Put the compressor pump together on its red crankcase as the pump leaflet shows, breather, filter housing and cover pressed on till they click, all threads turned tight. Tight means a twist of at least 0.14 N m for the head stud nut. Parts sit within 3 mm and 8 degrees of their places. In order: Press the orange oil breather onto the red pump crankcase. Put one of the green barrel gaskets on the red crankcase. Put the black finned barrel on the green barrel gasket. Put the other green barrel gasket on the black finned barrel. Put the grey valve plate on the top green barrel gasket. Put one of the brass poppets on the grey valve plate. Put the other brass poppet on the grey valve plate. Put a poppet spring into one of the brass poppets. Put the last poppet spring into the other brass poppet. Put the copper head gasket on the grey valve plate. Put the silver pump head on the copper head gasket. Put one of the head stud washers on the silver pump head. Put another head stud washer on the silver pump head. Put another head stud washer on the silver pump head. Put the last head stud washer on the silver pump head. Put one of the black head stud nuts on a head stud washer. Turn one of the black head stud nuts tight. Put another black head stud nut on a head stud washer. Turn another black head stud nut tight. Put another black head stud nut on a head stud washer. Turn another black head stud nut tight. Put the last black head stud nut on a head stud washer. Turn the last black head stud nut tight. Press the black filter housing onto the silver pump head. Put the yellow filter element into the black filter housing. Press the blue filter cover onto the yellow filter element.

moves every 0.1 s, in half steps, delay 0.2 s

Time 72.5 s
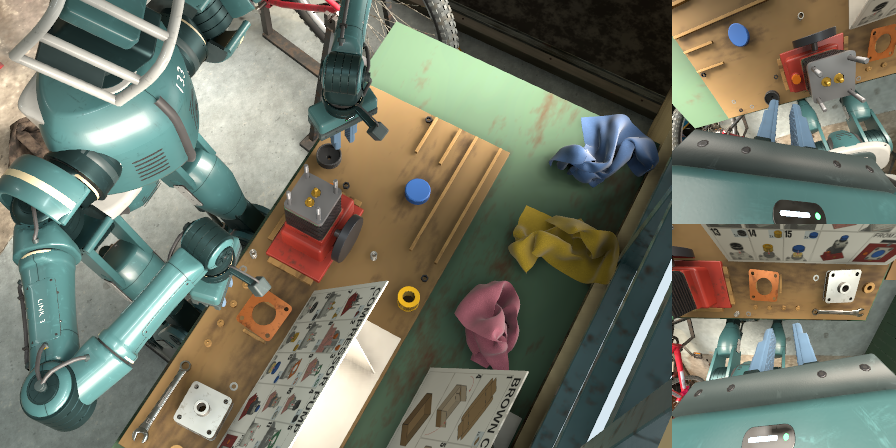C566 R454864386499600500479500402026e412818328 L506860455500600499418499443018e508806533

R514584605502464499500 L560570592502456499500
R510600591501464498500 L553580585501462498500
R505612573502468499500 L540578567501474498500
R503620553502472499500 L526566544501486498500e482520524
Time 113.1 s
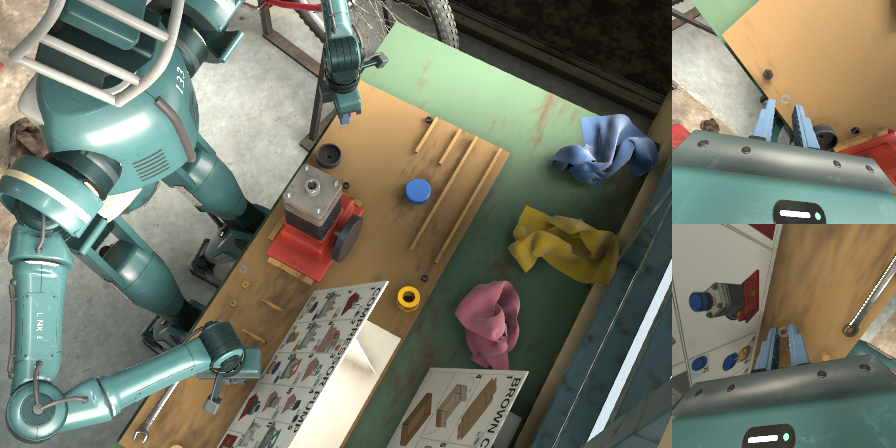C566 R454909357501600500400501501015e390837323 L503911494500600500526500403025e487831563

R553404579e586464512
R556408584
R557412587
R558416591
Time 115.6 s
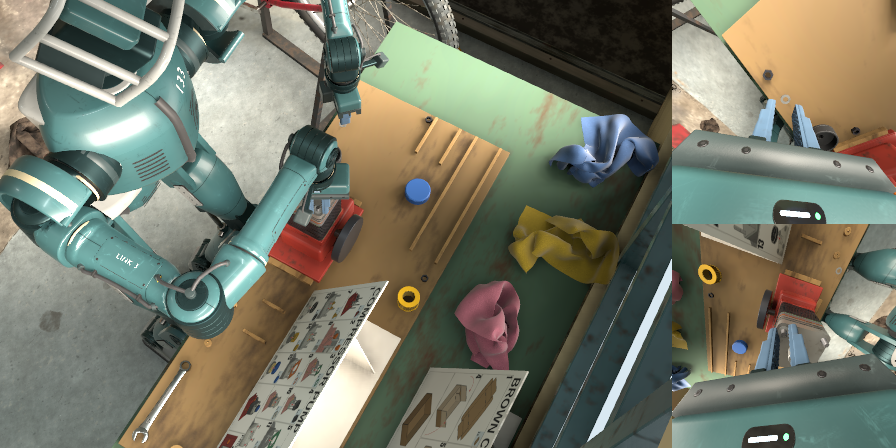C566 R491868420501600500400501501015e450818358 L503911494500600500526500403025e487831563

hold
hold
R499500498
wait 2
R501506498 L501524498
R501510498500500500510 L502546494
R501510498 L499548496
L501532498e516500490
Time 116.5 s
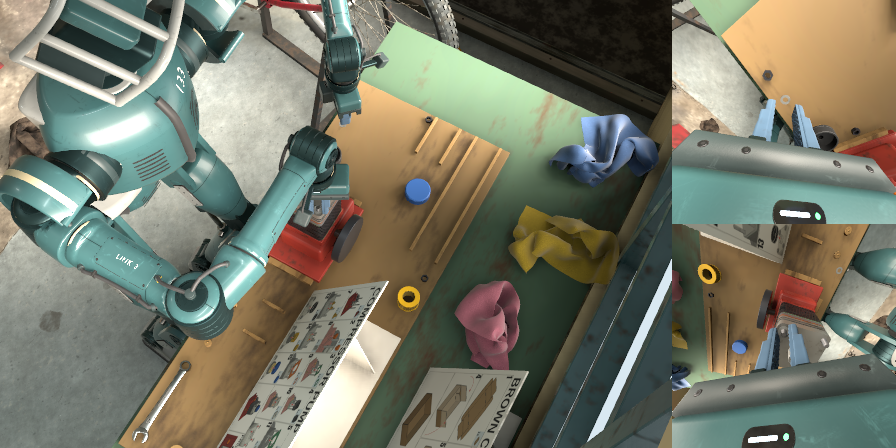C566 R491868420501600500400501501015e449819358 L503914493500600500526500403025e489832561

L498516499
R500498500 L502508501498500499476
R502482501
R498462499
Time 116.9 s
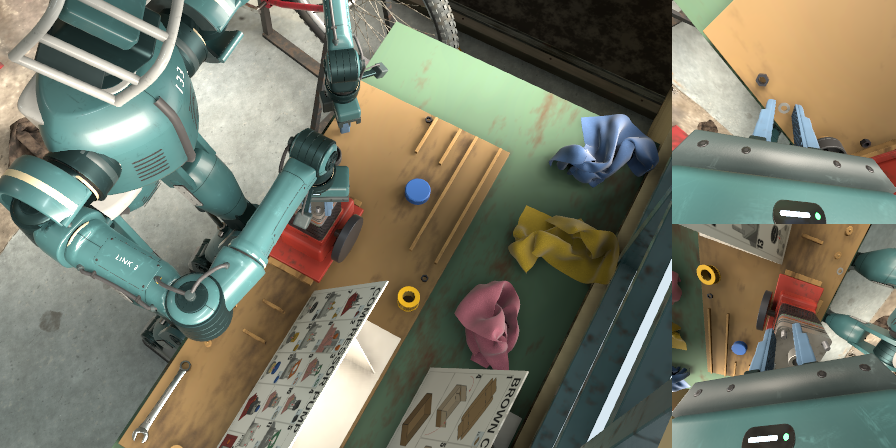C566 R491869420501600500400501501025e449819358 L503919493500600499526499403025e491832560

R485458500
R467466498
R444482498
R423502493499500502500
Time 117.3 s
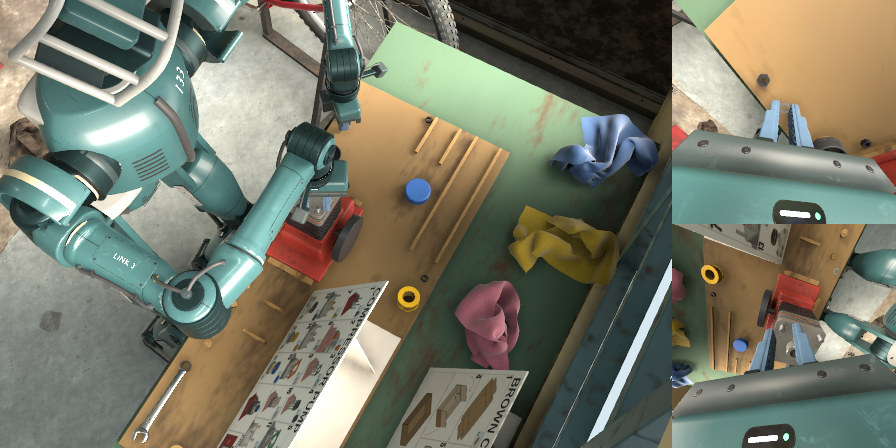C566 R489863420501600500400501501025e448815356 L503919493500600499526499403014e491832560

R410534485
R407562482
R414586480501500502500
R427600480
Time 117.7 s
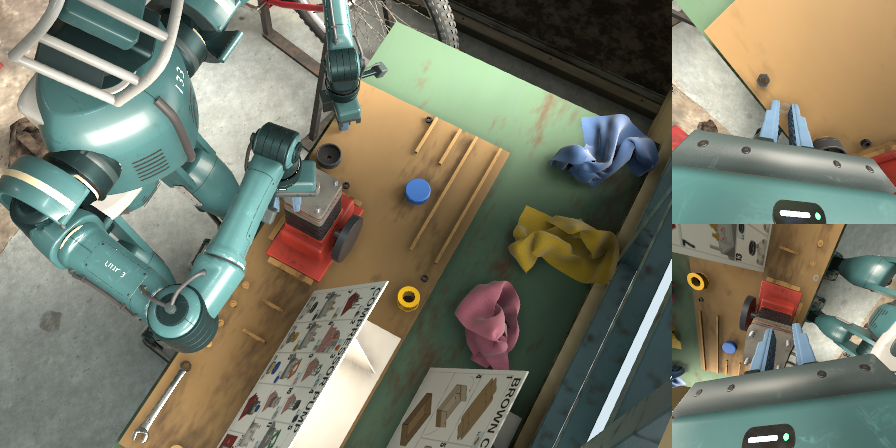C566 R473866418501600500400501501025e442818348 L503919493500600499526499403014e491832560

R439610481501500502500
R449614482e476558476 Le501502498
R460616486
R472610489
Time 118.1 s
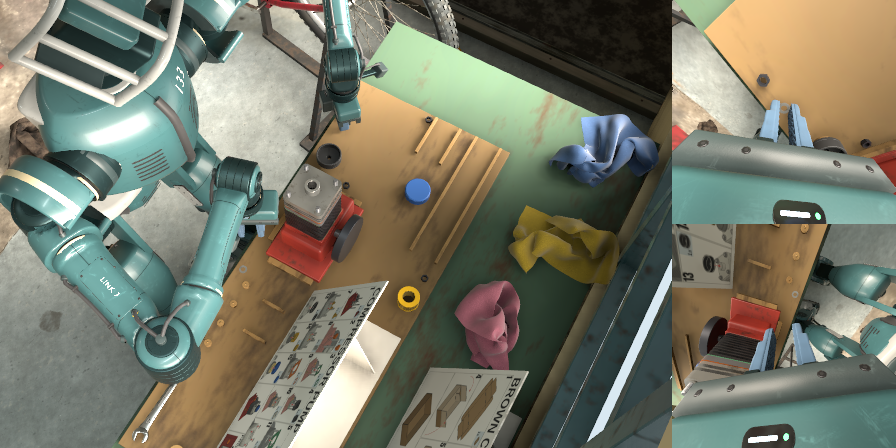C566 R458887414500600501400500501025e436830341 L503919493500600499526499403014e491832560

R483592493
R493566496
R498534499
R500512500
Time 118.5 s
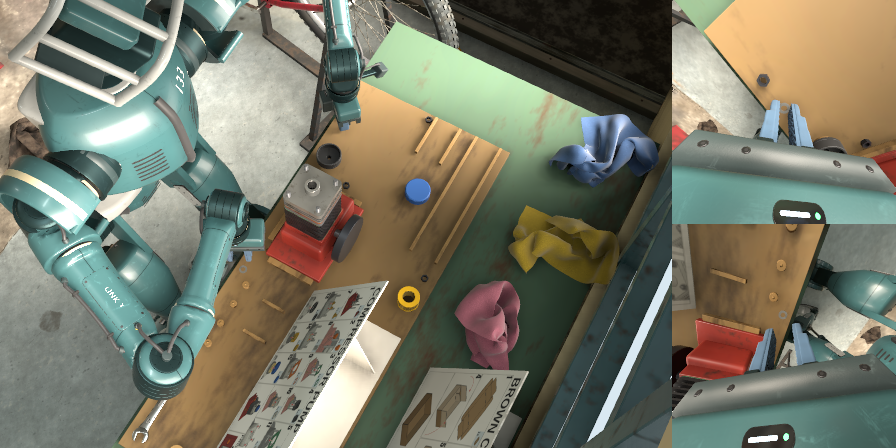C566 R453908412500600501400500501025e433841340 L503919493500600499526499403014e491832560

hold
hold
L503494497
L509478492
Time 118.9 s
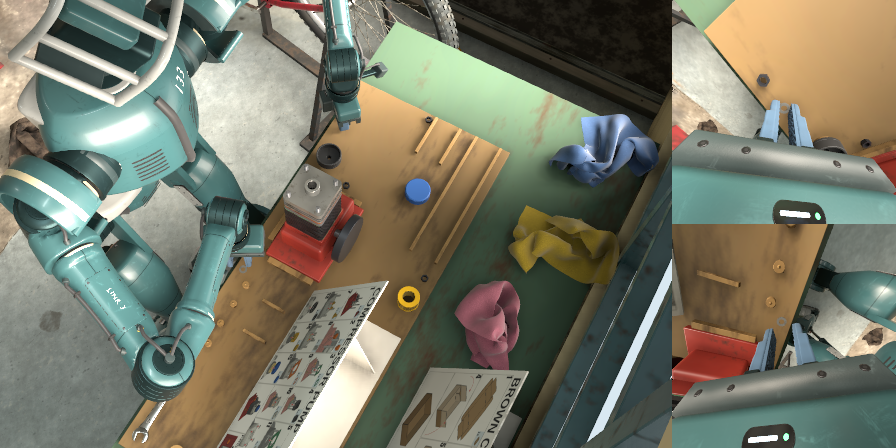C566 R453911412500600501400500501025e433842340 L503919493500600499526499403014e491832560

L520458481
L531444468
L542430450
Re500500500 L551418436e550474453
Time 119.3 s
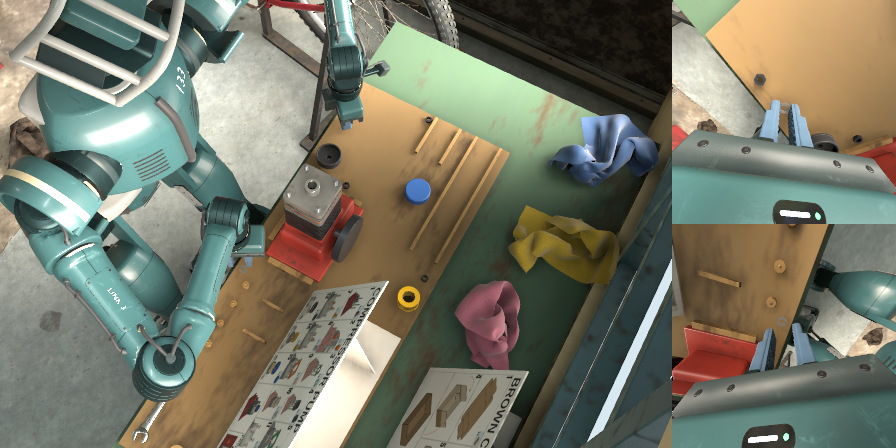C566 R453910412500600501400500501025e433842340 L506913490500600499526499403014e492831559

R500500500 L549410423
L540406416
L529406413
L517408409
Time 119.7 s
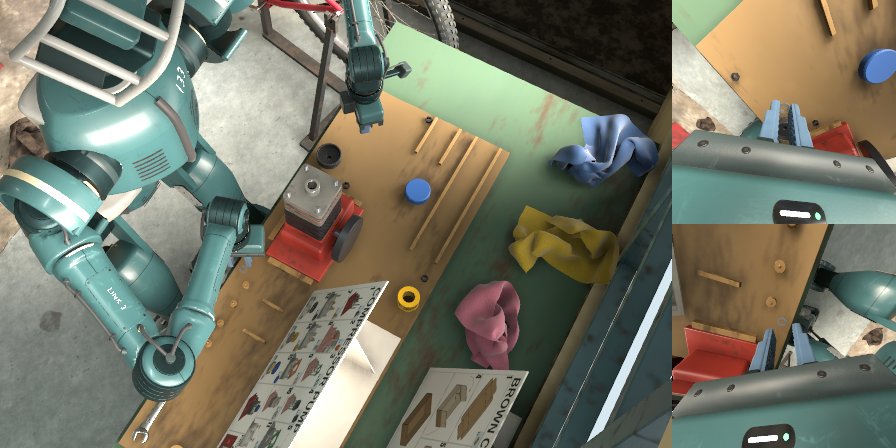C566 R453910412500600501400500501025e433841340 L515896477500600499525499403014e503825547

L504412405
L488414402e537454413
L469420403e529448406
L454428404e522450408
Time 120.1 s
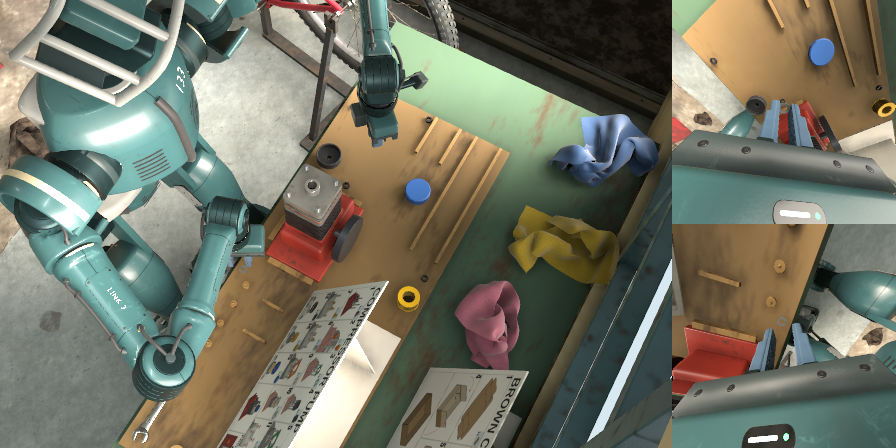C566 R453910412500600501400500501025e433842340 L518877458500600499525499403014e512817530

L441446413e515460417
L436464428
L448484451
L465498470
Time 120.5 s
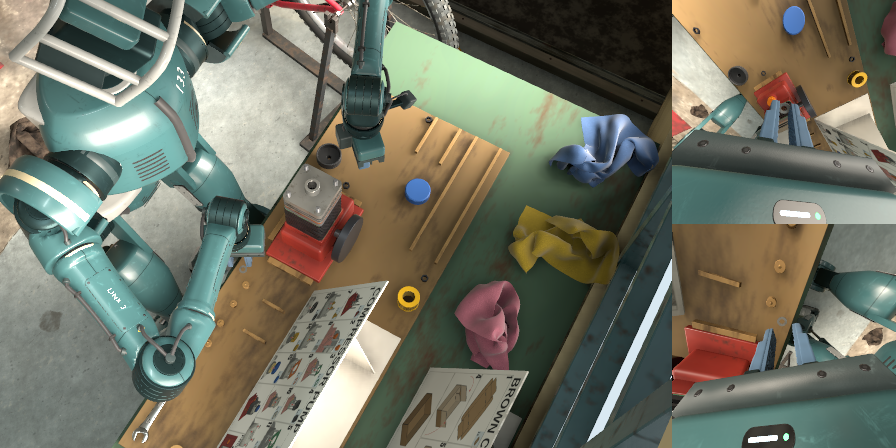C566 R453910412500600501400500501025e433842340 L508864439500600500525499403014e515808512

L483504488
hold
L500502500
hold
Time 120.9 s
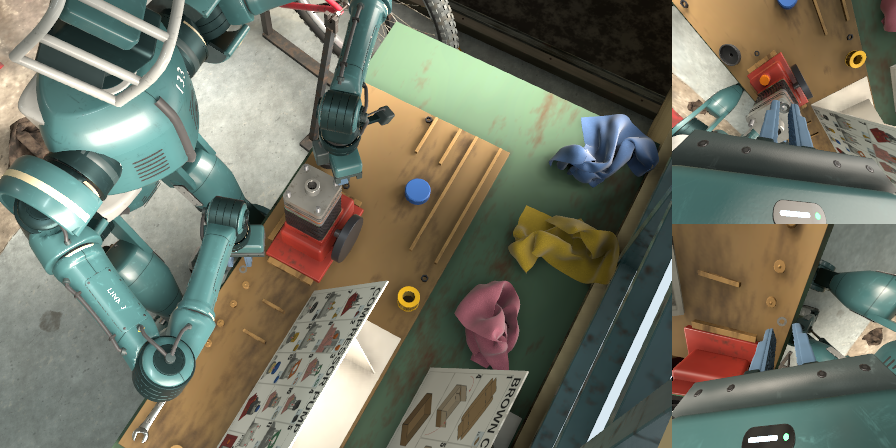C566 R453910412500600501400500501025e433842340 L501863434500600499525499403014e516807508

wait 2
L492510500
L484520497
L488526498
L496524499
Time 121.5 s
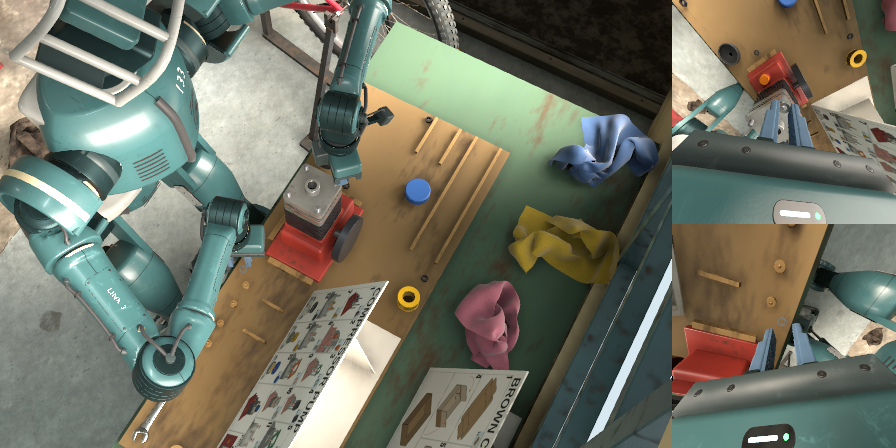C566 R453910412500600501400500501025e433842340 L500864434500600499525499403014e516808507

L500516500
hold
hold
hold
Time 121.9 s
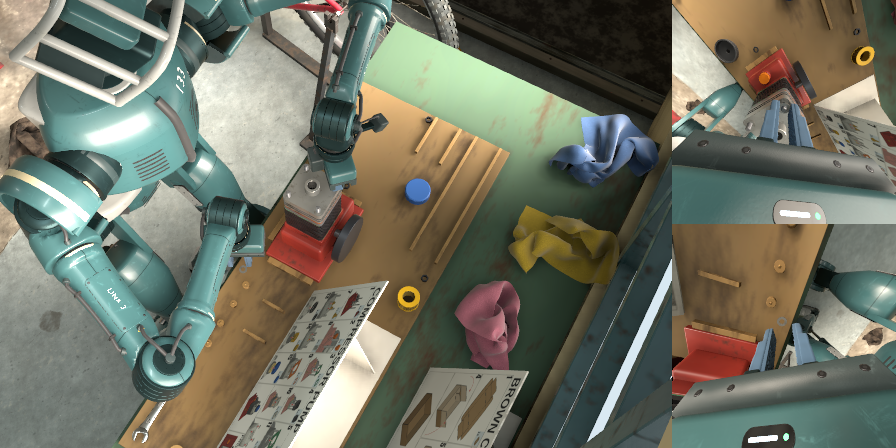C566 R453910412500600501400500501025e433842340 L499868433500600499525499403014e516809506

R502524499 L500506500
R505546497 L500510500500500500511
R503548497
R501534498 L500504500
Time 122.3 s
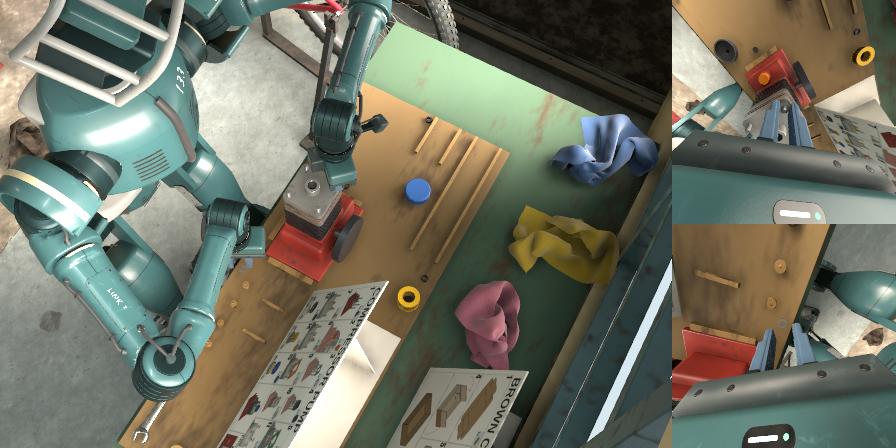C566 R453915412500600501400500501025e433844341 L499869433500600499525499403018e516810506

R500516500
R500506500500500500475 L500496500
L500478500
L504460501
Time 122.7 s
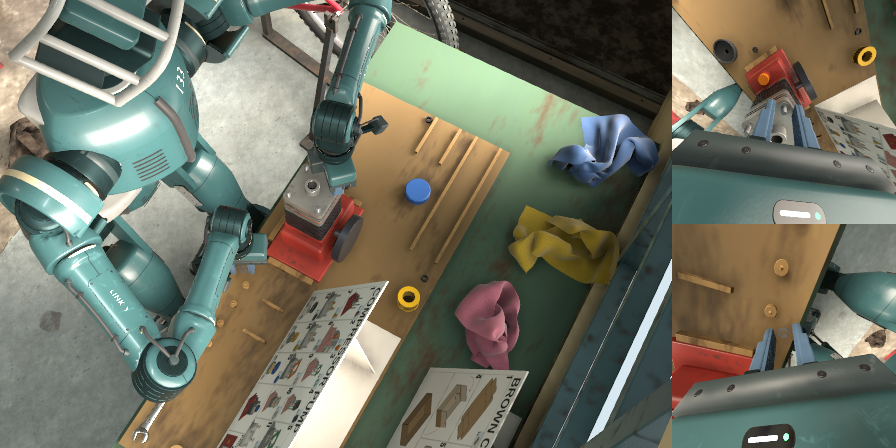C566 R453919411500600501400500501021e432846341 L499869433500600499525499403025e516810506

R498504501 L516452509
L531458522500502500500e493486531
L555470546500504500500e489494555
L570484572500506500500e487508578
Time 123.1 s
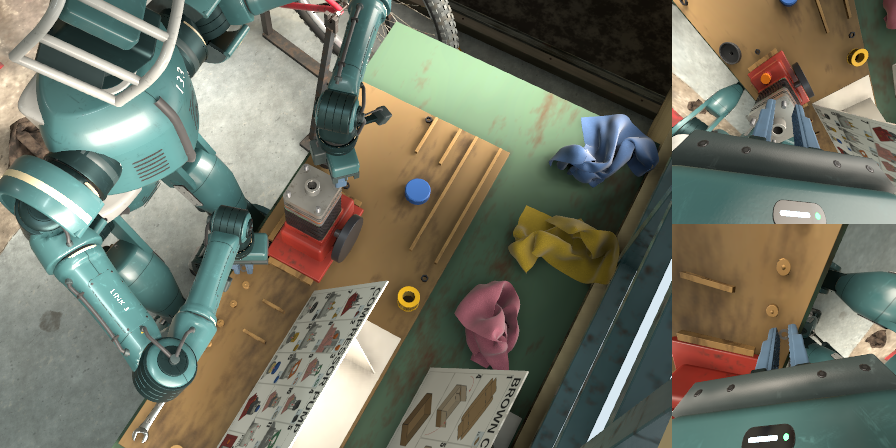C566 R454919411500600501400500501014e433846341 L502861435500600499525499403025e515807510

L571502597500510500500e481524597
L558520610502512501500e473532601
L540536617502514501500
L523546616500514500500
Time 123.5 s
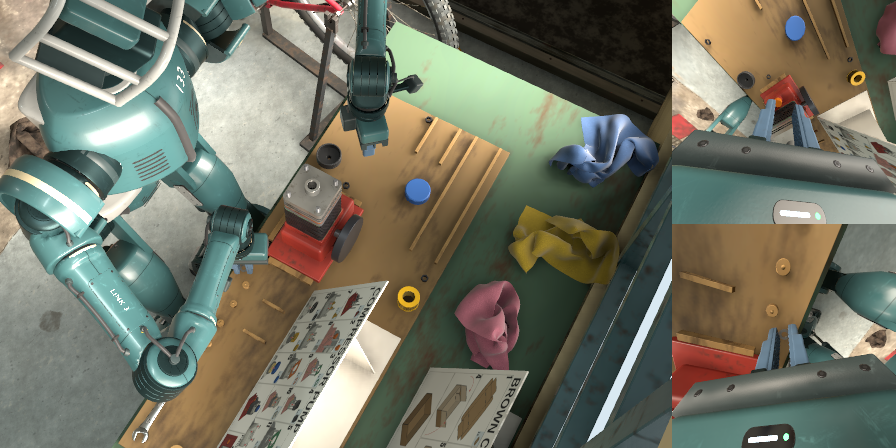C566 R454919411500600500400500501014e433846341 L516861454500600499518499402025e511811529

L507558615502516499500
L493564611502516499500
L482572605502516501500
L476580599502516501500
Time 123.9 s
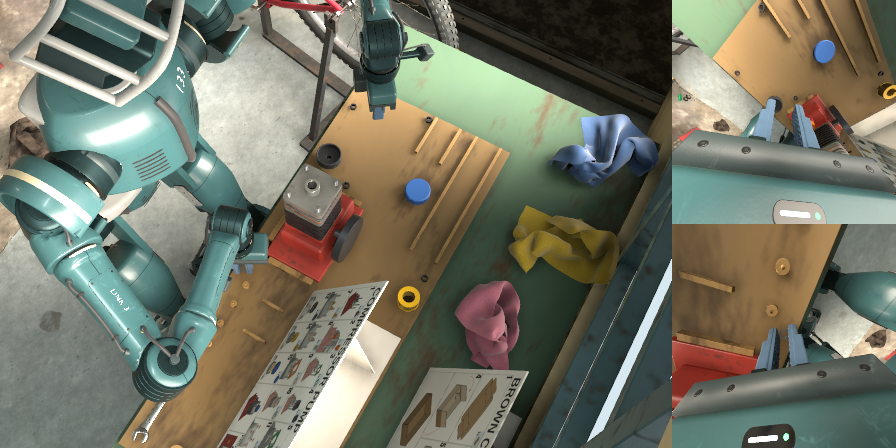C566 R454919412500600501400500501014e433846341 L518872477500600499507499400025e500821550

L471588589502514501500
L467594580500514500500
L469600566500512500500
L475600549502510501500
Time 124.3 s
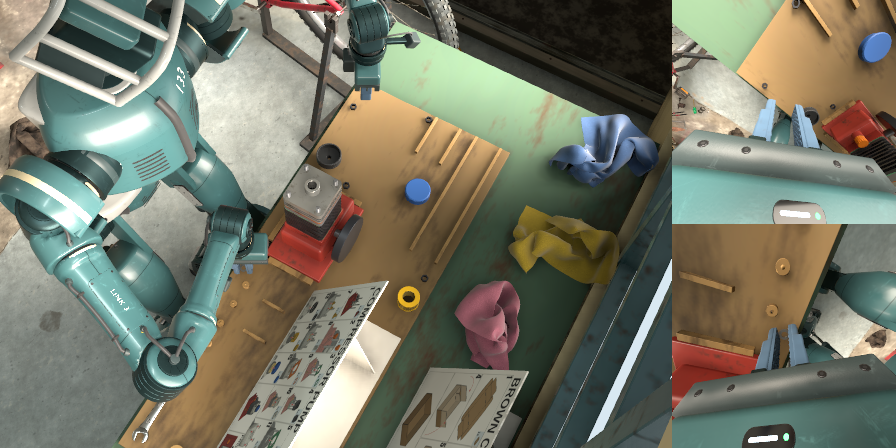C566 R454919412500600501400500501014e433846341 L513890496500600499497499400025e483829565

L482588530502508501500
L491566514
L499534504
L500512500
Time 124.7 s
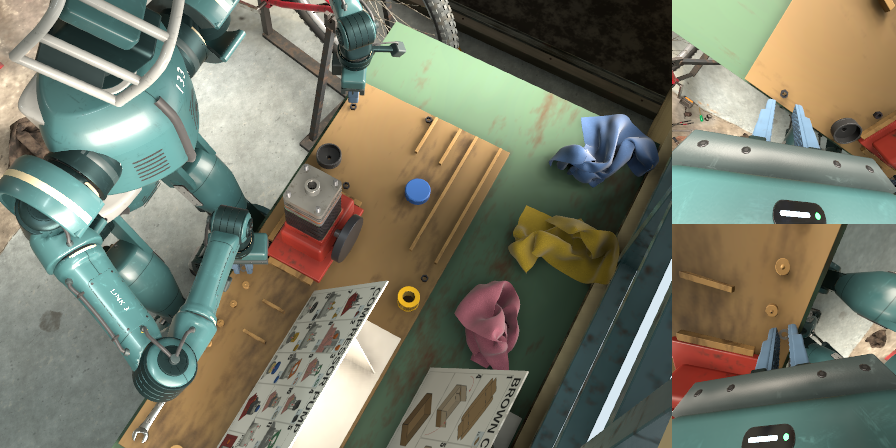C566 R454919412500600501400500501014e433846341 L509908503499600500491500400025e479830568

hold
hold
R498478499 L500498500
R500448500
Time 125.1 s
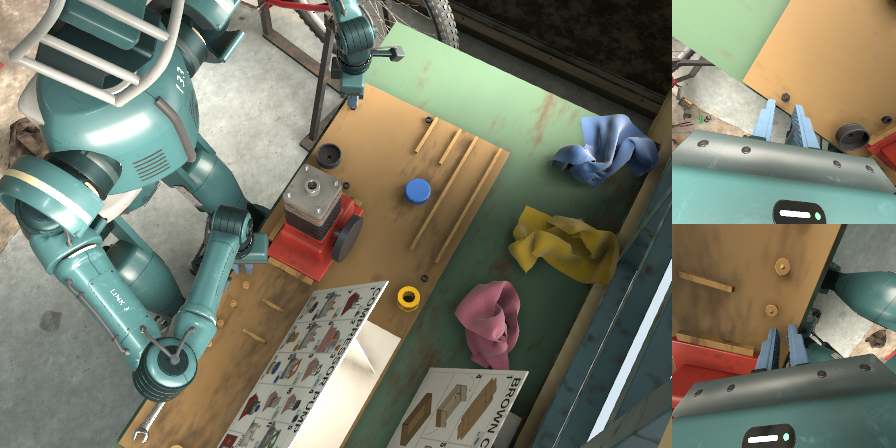C566 R454919412500600501400500501014e433846341 L509910503499600500491500400025e479830568

R511414499
R520394498e508434494
R532382497500500500500e509422497
R542382500
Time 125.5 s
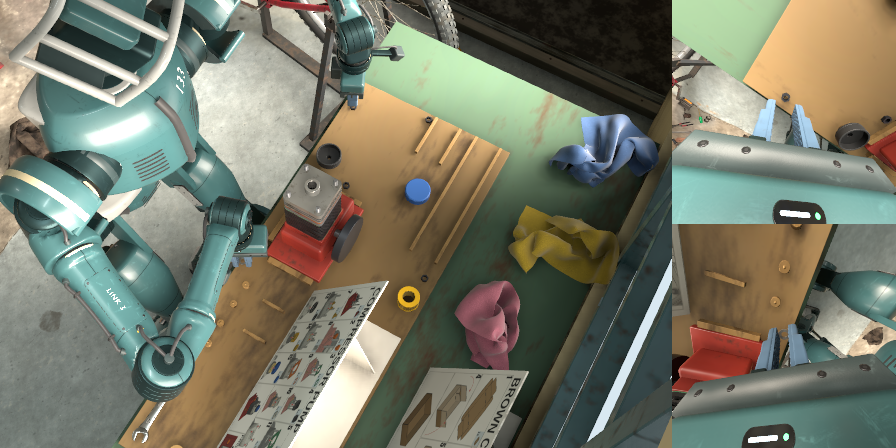C566 R455903411500600501400500501014e433837340 L509909503499600500491500400025e479830568

R551384505
R559386512
R564392522
R565400533
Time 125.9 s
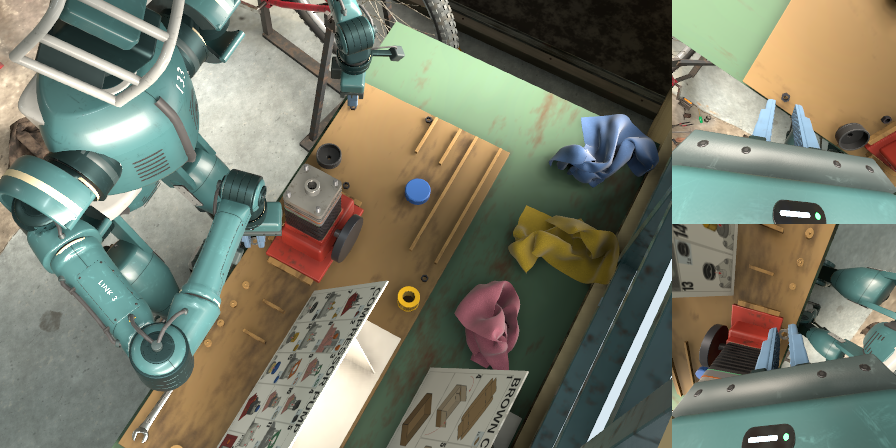C566 R465879412500600501400500501014e437823342 L509909503499600500491500400025e479830568

R557420545
R545448551
R528480544
R513502531
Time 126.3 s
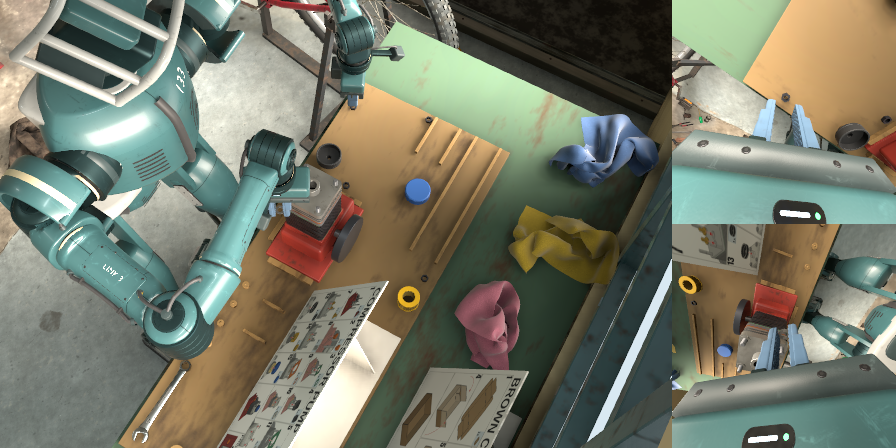C566 R477862421499600501400499501014e445814353 L509909503500600500491500400025e479830568

R505508516
hold
hold
hold
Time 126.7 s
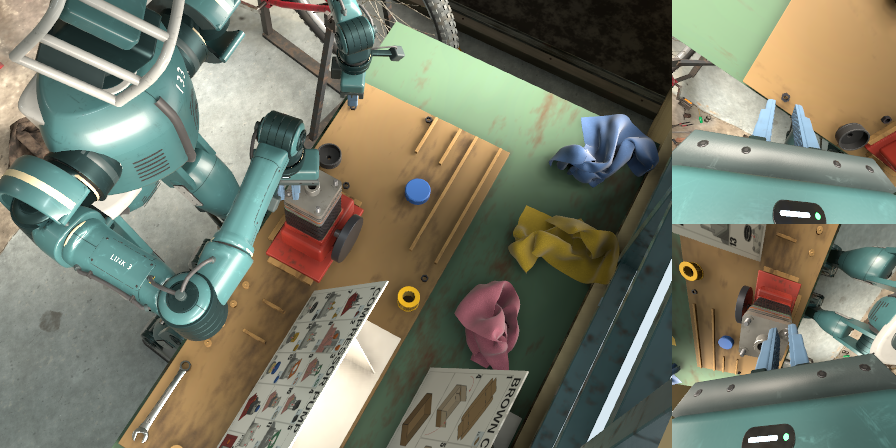C566 R479863425500600501400500501014e448814356 L509909503499600500491500400025e479830568

hold
hold
R498500499
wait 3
R498510512
R498520520
R497526518
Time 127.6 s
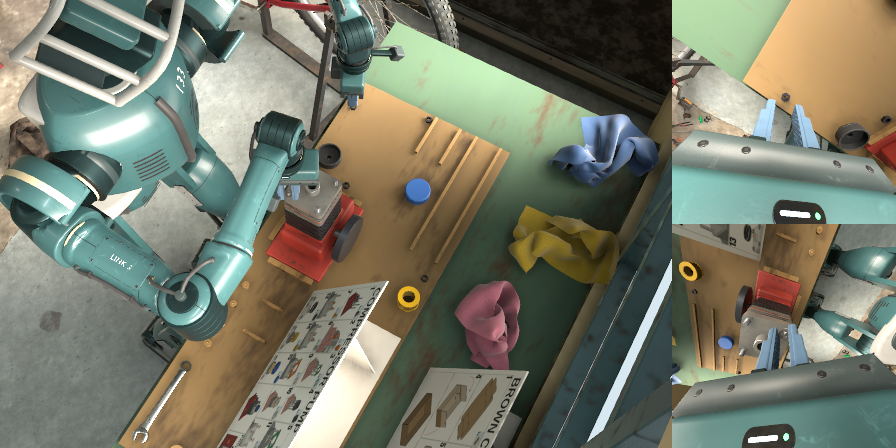C566 R478863425500600501400500501014e448814357 L509909503499600500491500400025e479830568

R498526506
hold
R500514500
hold
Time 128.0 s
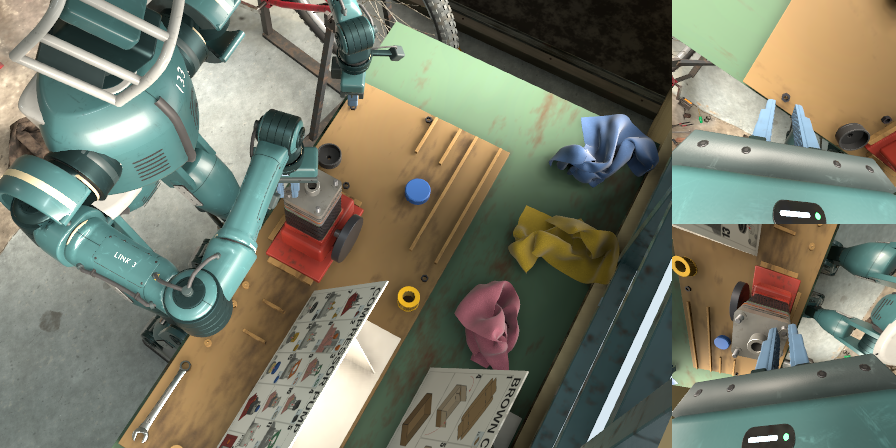C566 R478866428500600501400500501014e449816358 L509909503500600500491500400025e479830568

hold
R499504502
R499490502502500501500
R500488500
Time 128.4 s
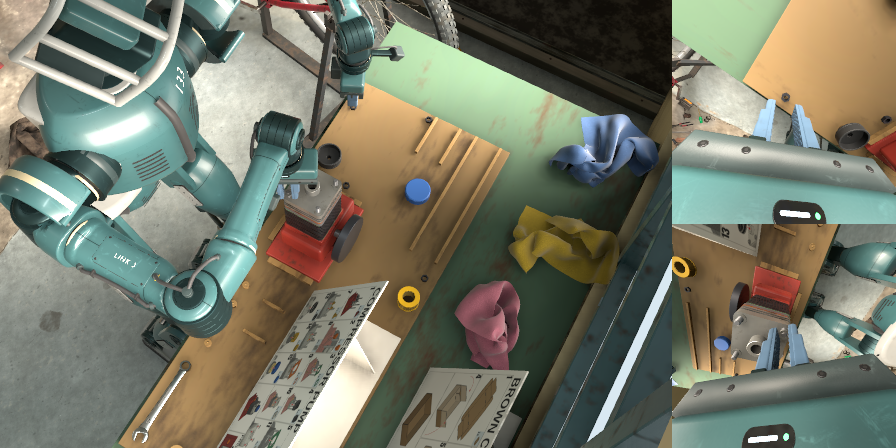C566 R478868427500600501400500501014e449817358 L509910503499600500491500400025e479830568

R501494498504500499500
R501508498
R501518498
R500516500
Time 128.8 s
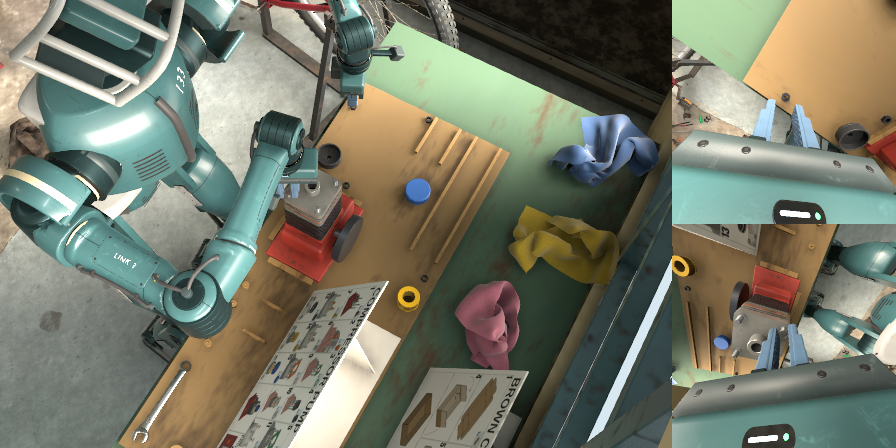C566 R478866427500600503400500501014e449817357 L509909503499600500491500400025e479830568

hold
hold
hold
R500502500 L498512499498516499500
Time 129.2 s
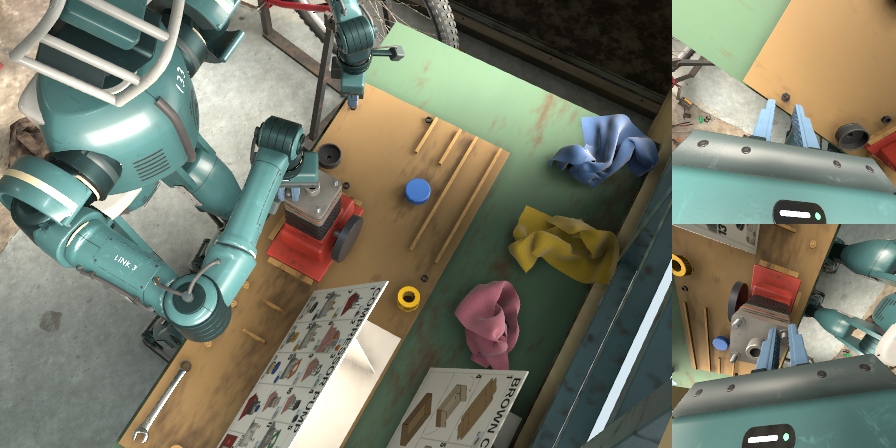C566 R478869427500600503400500501014e449818357 L509909503499600500491500400025e479830568

R500504500500500500511 L499526498498532499500
L497534497500540500500
L499536498501540498500
L498532499500526500500
